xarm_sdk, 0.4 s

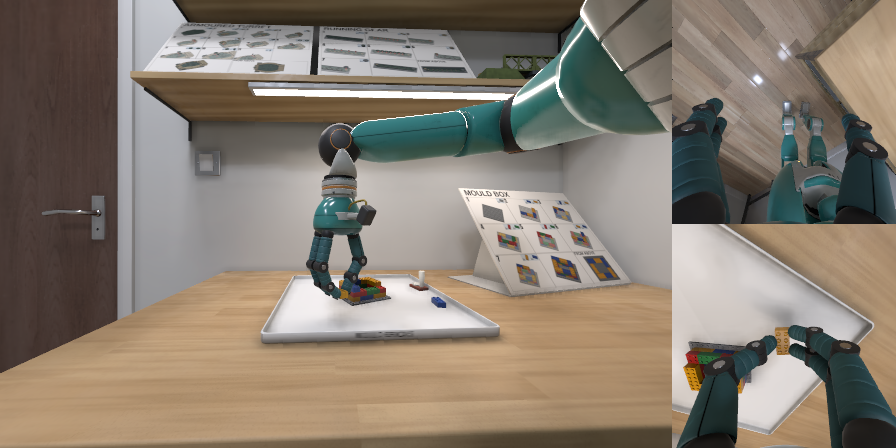R 416 -336 58, 0 1 -100, 18 98 1, 12, tips 0 -16 145, 12 13 146, -12 13 146. L 470 156 219, 0 0 -100, 0 -100 0, 126, tips 0 75 145, 12 -74 147, -12 -74 147. Base. Head -46 0. Camera 158 -65 162, 70 -72 0, -72 -70 0
right.set_servo_cartesian([416.2, -336.5, 58.4, 179.2, -0.3, 169.4])
right.set_gripper_position(79)
right.move_thumb(0.0, -16.3, 145.4)
right.move_index(11.5, 12.6, 146.4)
right.move_middle(-11.5, 12.5, 146.3)
left.set_servo_cartesian([470.0, 155.6, 219.2, 180.0, 0.0, 0.0])
left.set_gripper_position(850)
left.move_thumb(0.0, 75.1, 145.4)
left.move_index(11.5, -74.1, 146.5)
left.move_middle(-11.5, -74.1, 146.5)
base.move(0.0, 0.0, 0.0)
head.move(-45.8, -0.1)

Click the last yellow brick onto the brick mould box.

right.set_servo_cartesian([424.3, -382.1, 58.9, 179.1, -0.3, 204.3])
right.set_gripper_position(0)
right.move_thumb(0.0, -10.3, 142.9)
right.move_index(11.5, 7.8, 144.6)
right.move_middle(-11.5, 7.8, 144.5)
left.set_servo_cartesian([470.0, 155.7, 219.1, 180.0, 0.0, 0.1])
base.move(0.0, 0.1, 0.0)
head.move(-45.7, -0.1)
